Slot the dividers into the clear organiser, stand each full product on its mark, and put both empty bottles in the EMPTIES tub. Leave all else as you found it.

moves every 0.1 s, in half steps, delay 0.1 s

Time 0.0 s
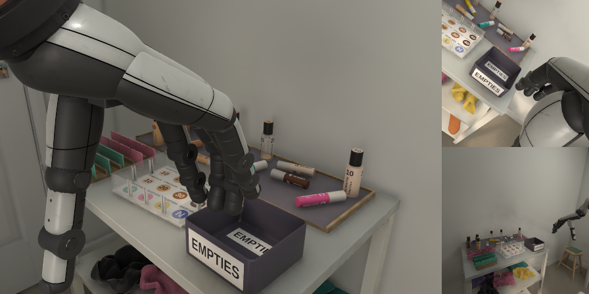C522 R482548318499600501565500576137t521485675i530648677m506649678r482650673l460647646e364464300

hold
Ri499500500m500497500
Ri497500500m500473498r500485502l500497502
Ri494500500m501438479r501441491l502469509
Ri493500499m502425446r502417458l509424494
Rm503448440r503433425l510415454
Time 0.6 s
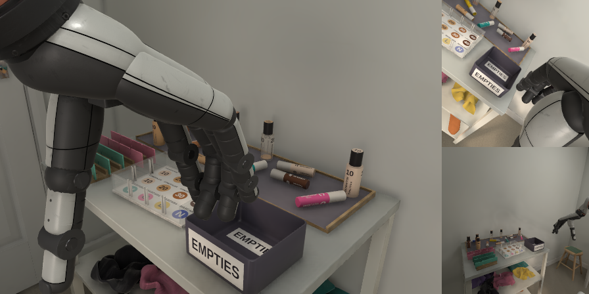C522 R482548318499600501565500576117t521484675i525648677m506598664r483604669l462624654e364464300

Rm502479459r502471437l506449436
Rm501496485l501487453
Rm500499491l500502483
Rr501500497l501500495
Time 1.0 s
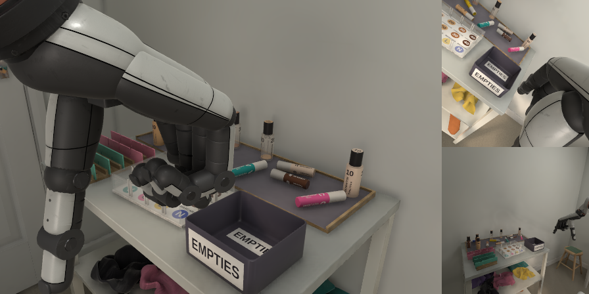C522 R482548318499600501565500576097t521484675i522643678m509562611r485557596l469554591e364464300

Rl501500497 B504498500
Rr500500498l501500497 B514491500
R502500501 B527483500
Rl500501498 B538476500
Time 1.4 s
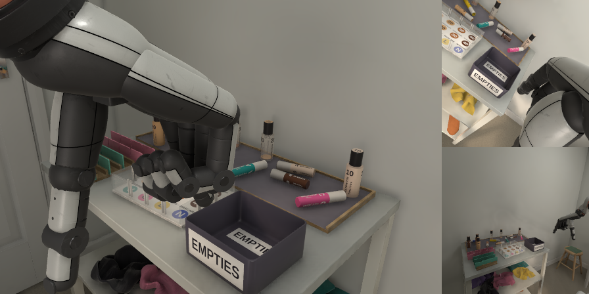C522 R485547319500600501565499576097t521484675i522643678m509562606r486557594l470554587e370464302

B545472500
B547470500
B545472500
B537477500
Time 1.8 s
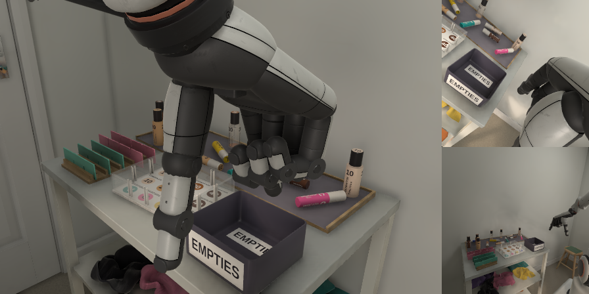C522 R508548326499600501565500576097t521484675i522643678m509562606r486557594l469555585e393464309

B525485500
B513492500
hold
hold
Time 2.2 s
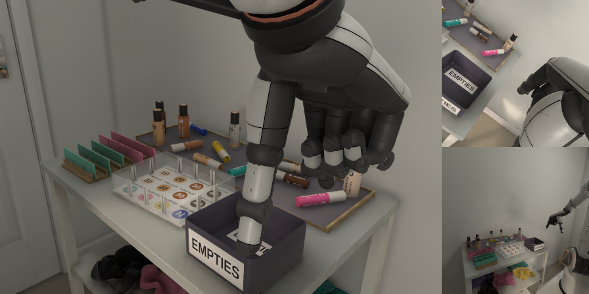C522 R519548330499600501565500576097t521484675i522643678m509562606r486557594l469555585e401464312

hold
hold
hold
hold
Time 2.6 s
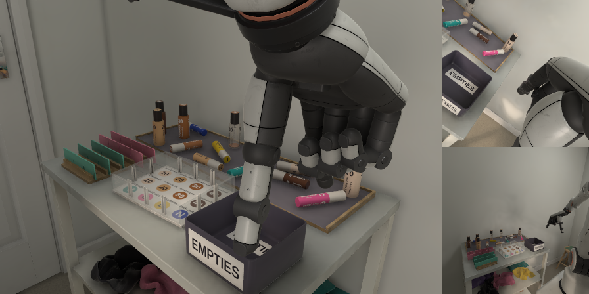C522 R518548329499600501565500576097t521484675i522643678m509562606r486557594l469555585e401464312

R495500507t500501500i500501500
R489502517t500506501i500495500
R478504532t500511501i500490500
R470504548501502498500t500515501i500488500
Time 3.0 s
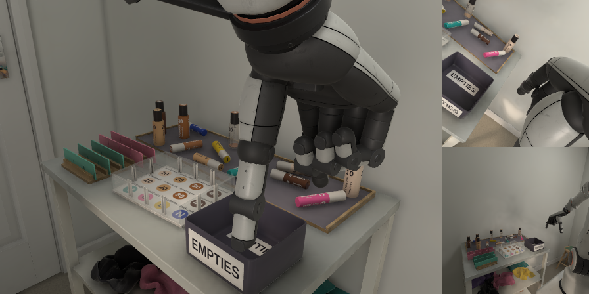C522 R516549333499600501565500576087t522491676i522637678m509562606r486557594l469555585e398464312

R459506563t500513501i500489500
R450508577503502499500t500512500i500488500
R446510586503502497500t500512500i500489500
R443510589505502498500t500510500i500489500
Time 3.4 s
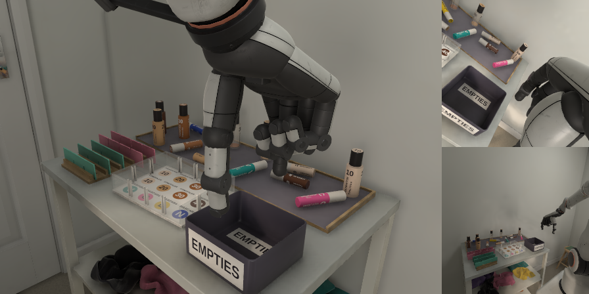C522 R507551349500600501566499575062t522508677i522621678m509562606r486557594l469555585e388465310

R443510589505502498500t500510500i500489500
R445510590505504498500t500510500i500488500
R444510592t500509500i500488500
R443510589504502500500t500510500i500488500
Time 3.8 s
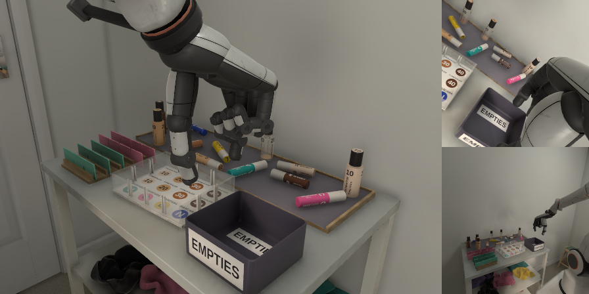C522 R493553372502600503568497573040t522522677i522604678m509562606r486557594l469555585e381467302

R443510589505502498500t500510500i500488500
R445510590505502498500t500510500i500487500
R443510594505502498500t500511500i500487500
R444510592504502500500t500511500i500494500
